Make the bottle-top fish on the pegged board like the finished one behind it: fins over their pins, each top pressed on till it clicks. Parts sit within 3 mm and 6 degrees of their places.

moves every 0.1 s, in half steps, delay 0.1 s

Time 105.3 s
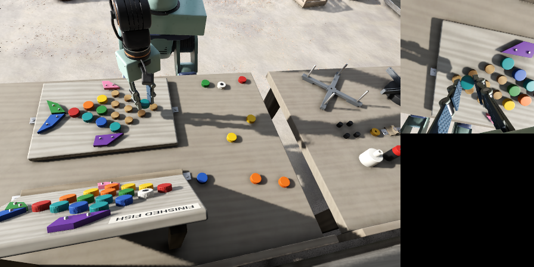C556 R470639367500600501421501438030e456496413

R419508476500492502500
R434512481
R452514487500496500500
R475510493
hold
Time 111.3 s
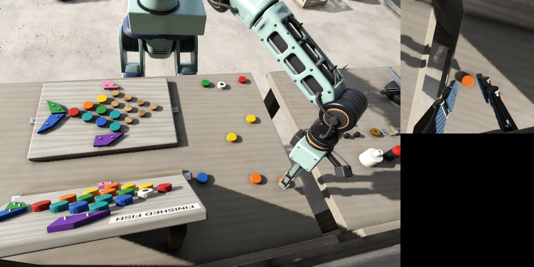C556 R585647313508599491426500433048e520553380

R500528500
R500514500
R500506500
hold
R500500500500502500460
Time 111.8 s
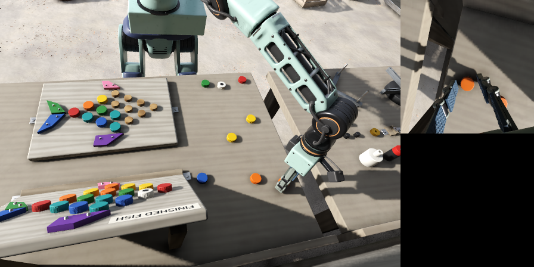C556 R585652313508599491426500433049e521557380

R500498500500500500460
R500500500500500500460
R500500500500500500464
hold
hold
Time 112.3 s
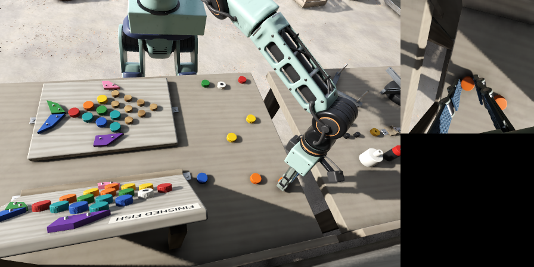C556 R585652313508599491425500434031e521557380

R500496500
R498480500
R493460503
R475448512
R451448521
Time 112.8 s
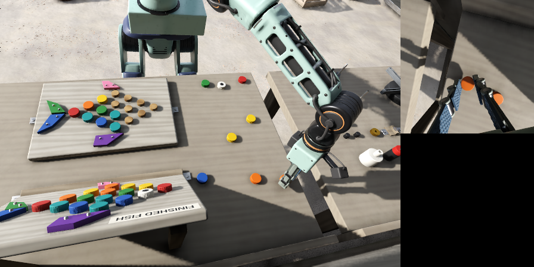C556 R584648313508599491425500433030e520553380

R425460533
R409478542e421408507
R404492545
R400498544
R402500544
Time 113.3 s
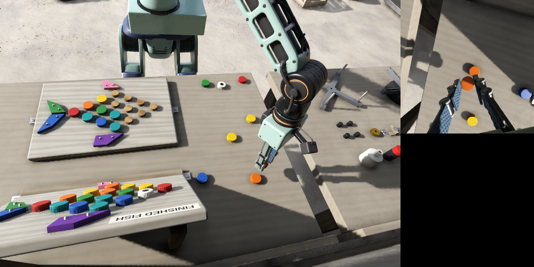C556 R562639323509599490425500434030e502528382

R402502544
R402502544
R402500544
R404500543
R402500543
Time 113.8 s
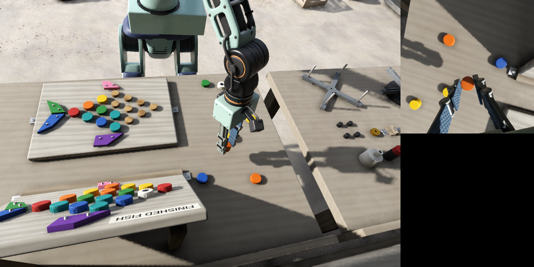C556 R537639333509599490425500433030e486513389

R402500543
R404500543
R404500543
R402500544
R400500542e442478536
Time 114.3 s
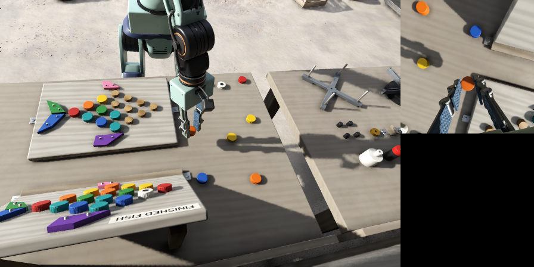C556 R511639345508599491425500433030e472503399

R402500543
R404500543
R402500543500500500500
R402500543
R404500543
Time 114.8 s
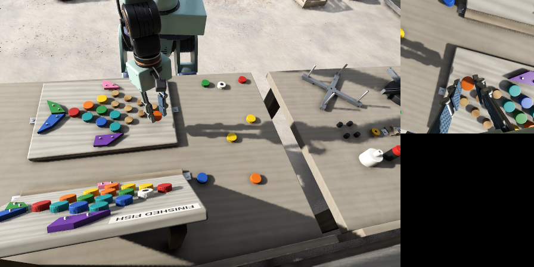C556 R481639358509599490425500433030e457498410

R402502543
R402502543
R409506540
R416508535
R436512528
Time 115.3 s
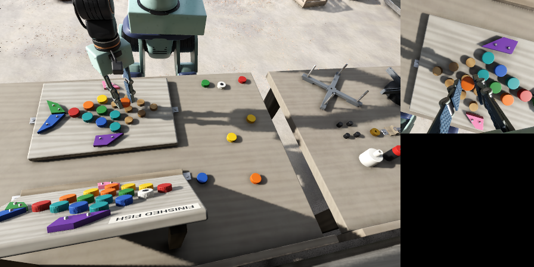C556 R458640368509599490425500433030e443496421

R451512521
R473508511
R491502502
R500500500
hold
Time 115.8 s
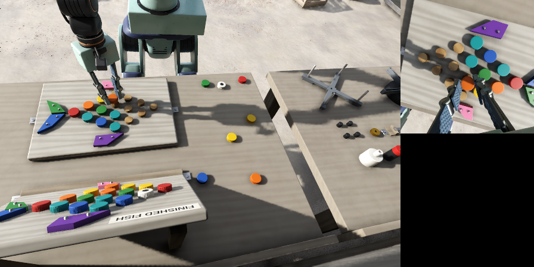C556 R447642373508599491425500433030e438497425

hold
R505506497
R507512495
R507516493
R505518493
R503526496
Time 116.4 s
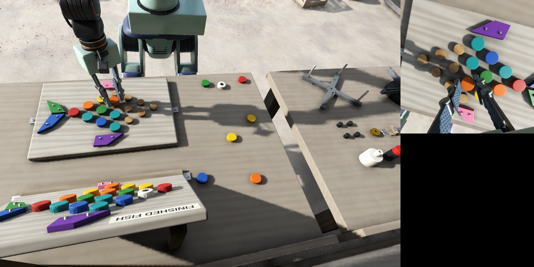C556 R448644372508599491425500433030e438499422

R500530502
R500520502
hold
R500506502
R500498502
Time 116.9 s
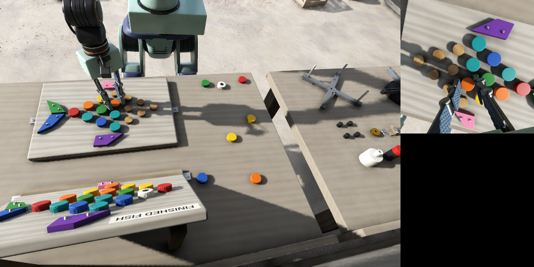C556 R448647372508599491426500433030e438500419

R500496502
hold
hold
R500496502500500500510
R500496502500500500505
R500496500
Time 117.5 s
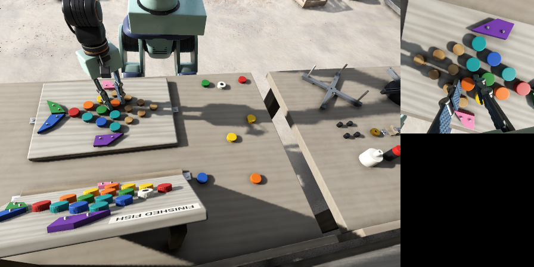C556 R448647372508599491426500433032e438500419

hold
R500490498
R504472499
R522464490500500500513
R550470475502500500500
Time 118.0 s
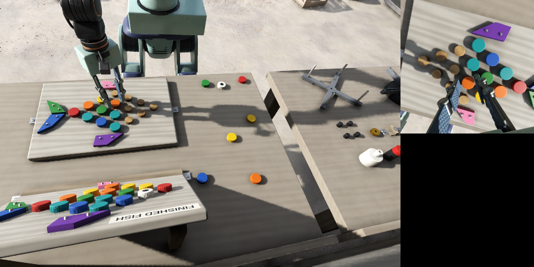C556 R449643372508599491425500433035e438498422

R573480461e539494475
R588490456504500503500e542502461
R593496452e545508454
R594500453502500502500e548510452
R593500452e546514452
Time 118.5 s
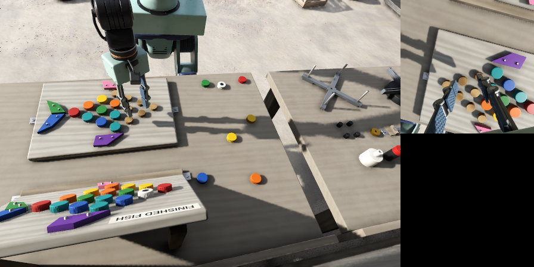C556 R470639360506600493425500433049e449497415

R594500453502500500500
R594500453502500500500
R593500452502500500500
R593500452
R593500452500500502500
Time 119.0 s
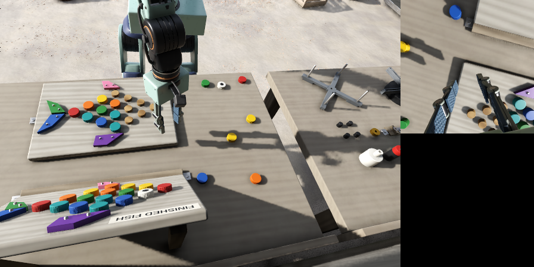C556 R496639348505600495425500434049e462502402

R594500453502500502500
R594500453
R593500452500500500500
R594500453500500500500
R597500451502500500500
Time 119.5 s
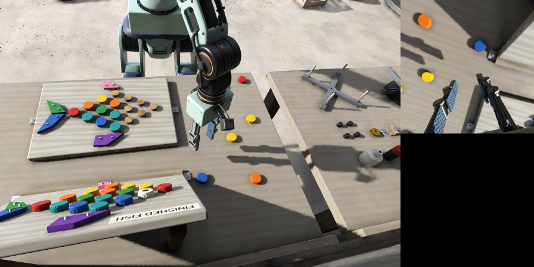C556 R522639335503600497425500434049e477511391

R593500450502500502500
R595502451
R594504453500500500500
R588508454500500500500
R584512457500500500500
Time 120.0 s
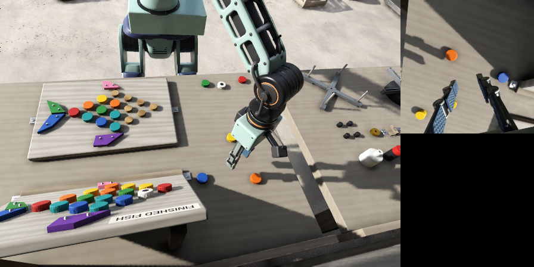C556 R545639323501600499425500434049e494526381

R572518463500500500500
R552524471500500500500
R530520481
R512510492
R502500498498500500500
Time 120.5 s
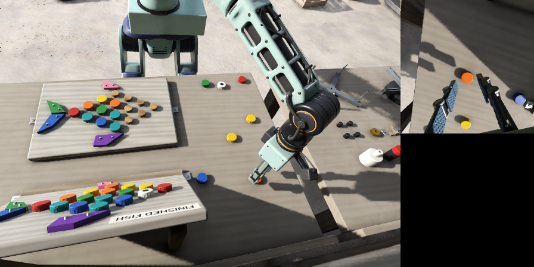C556 R562644315500600501425501434049e508544377

hold
hold
R498518498
R498536500
R500540500
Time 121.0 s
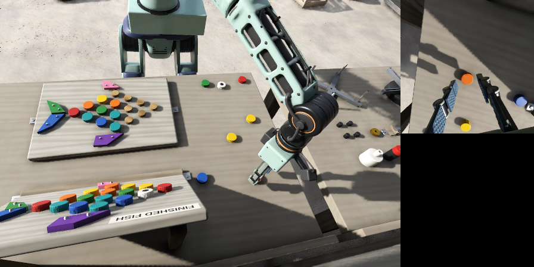C556 R562647314500600500425500434048e508545377

R500528500
R500514500e497512493
hold
hold
R502500500500500500460
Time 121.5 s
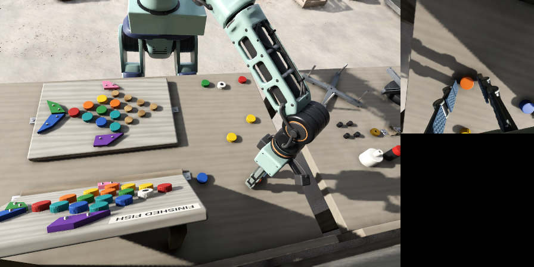C556 R562652314500600500425500434049e508549375

R500500500500500500460
R500500500500500500460
R500500500500500500460
hold
R500500500
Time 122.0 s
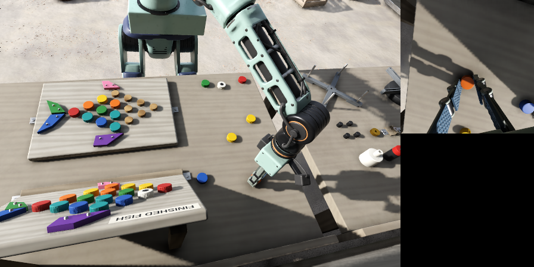C556 R562652314500600500425500434031e508549376

R500496500
R500480500
R495460503
R477448514
R454448528
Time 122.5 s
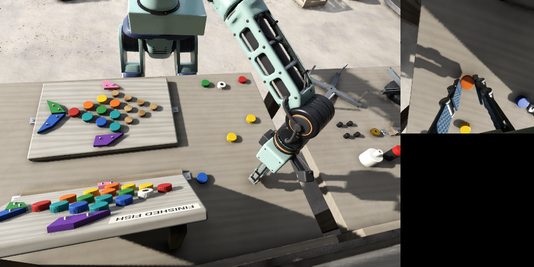C556 R562646315500600500425500434030e508546376

R431458540
R417476549
R413490553
R410498554
R408500556
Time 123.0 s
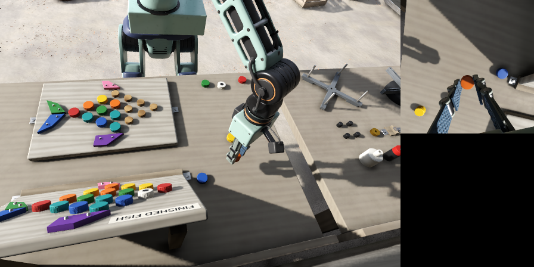C556 R544639325501600499425500434030e493524382

R410500554
R410500554e443456532
R410502554
R410500554
R411500552
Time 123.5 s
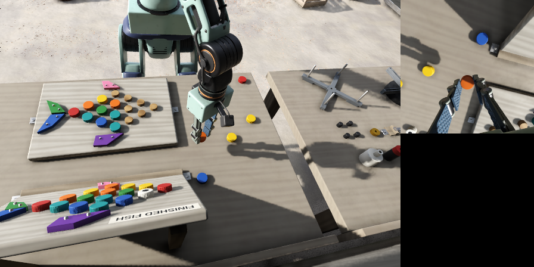C556 R516639342501600500425500434030e477510392

R408500554
R408500554
R412500555
R410500554
R410500554
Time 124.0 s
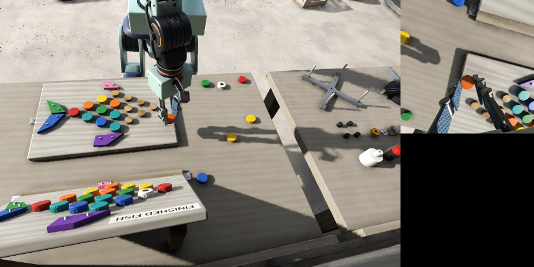C556 R492639356501600500425500434030e466501403

R408500554
R410500554
R411500552
R411502552500500502500
R411504552
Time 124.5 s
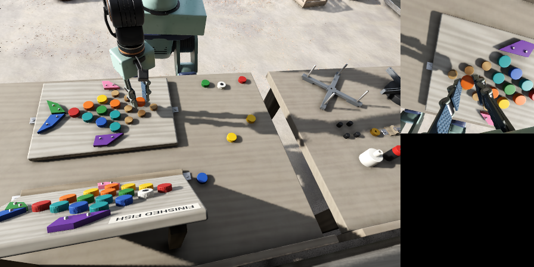C556 R467639371501600500425500434030e456495415

R417504551
R424508547e461498531
R438512537e466504520
R454514526e478504508
R477510514
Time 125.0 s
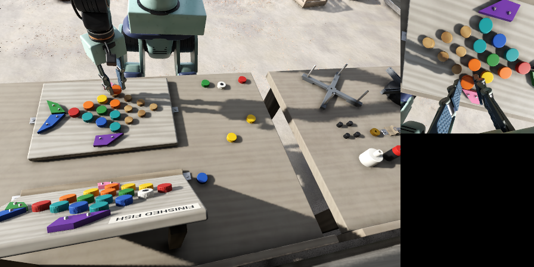C556 R448641382500600500425500434030e446494425

R493502505
hold
hold
R503506496
R503514494
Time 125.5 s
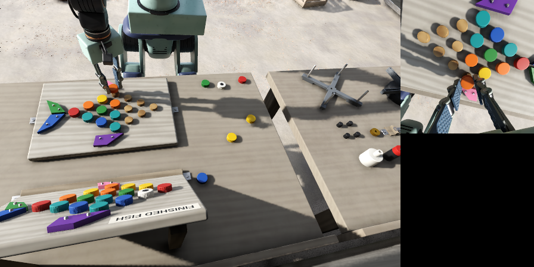C556 R445642384500600500425500434030e445494425

R505518495
R505518495
R502524498
R498528500
R498520500
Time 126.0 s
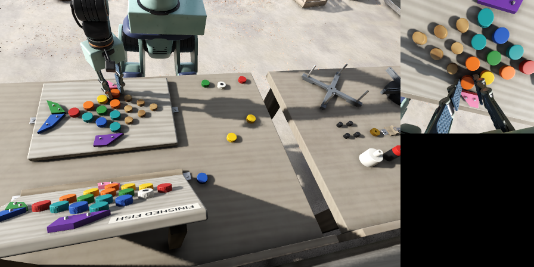C556 R446647383500600500425500434031e444497419

R498516500
R498506500
R498496500
hold
R498496500
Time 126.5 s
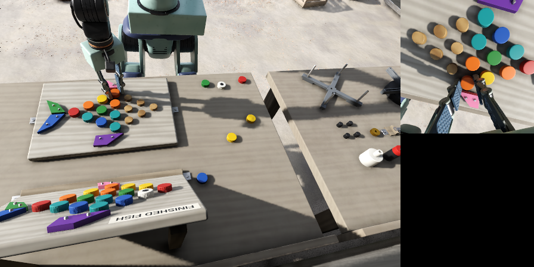C556 R445647383500600500425500434030e444497419

hold
hold
R500502500
R498504500500500500510
R498504500500500500505
hold
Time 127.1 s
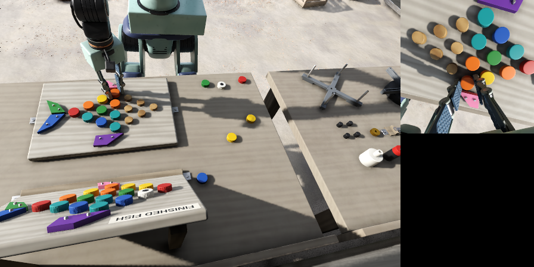C556 R445648383500600500425500434034e444497419

hold
R500498500
R500484498
R502472498
R500478500
R500492500
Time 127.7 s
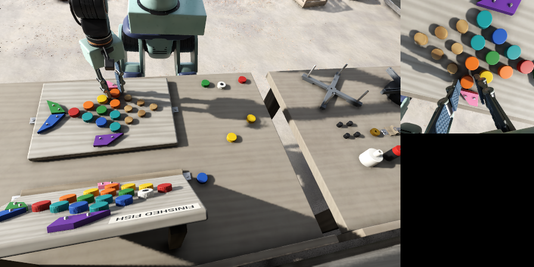C556 R445645383500600500425500434035e445496422

hold
R500500500500500500465
hold
hold
hold
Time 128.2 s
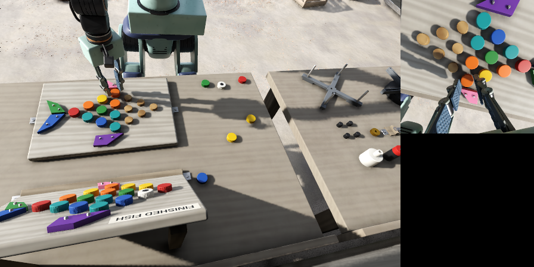C556 R445643383500600500425500434032e445495423

hold
hold
R500502500
R500510500
R500518500
